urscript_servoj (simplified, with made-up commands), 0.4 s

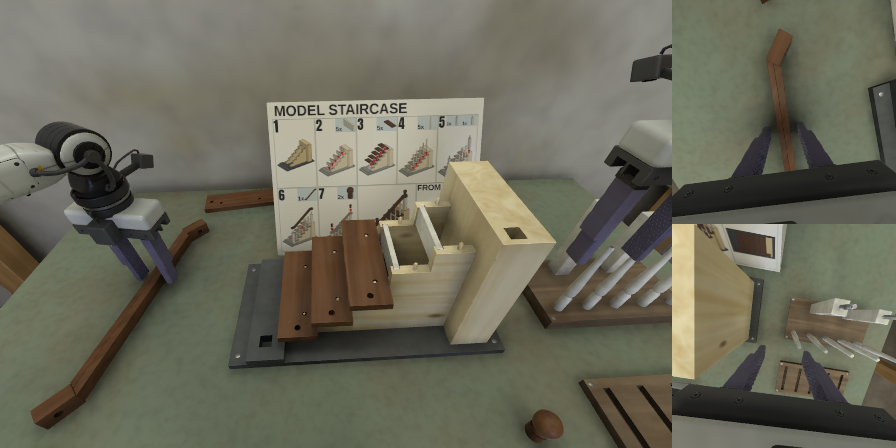R joints 119 74 -100 109 -77 104 36, 390 -380 909, 0 0 -100, 0 -100 0, 68. L joints 85 47 -89 80 -93 86 22, 539 303 745, 1 0 -100, -20 -98 0, 50. Torso joints 218. Base. Head -5 42. Camera 153 -7 1194, 74 -6 -67, -8 -100 0
right: servoj([2.0796, 1.2922, -1.7519, 1.8995, -1.3361, 1.8156, 0.6269])
right: rq_move(120)
left: servoj([1.4814, 0.8120, -1.5548, 1.3938, -1.6222, 1.5048, 0.3810])
left: rq_move(156)
set_torso([0.218])
set_base([0.000, 0.000, 0.0000])
set_head([-0.0822, 0.7331])

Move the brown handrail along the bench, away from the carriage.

left: servoj([1.4670, 0.8090, -1.5581, 1.3912, -1.6294, 1.4896, 0.3820])
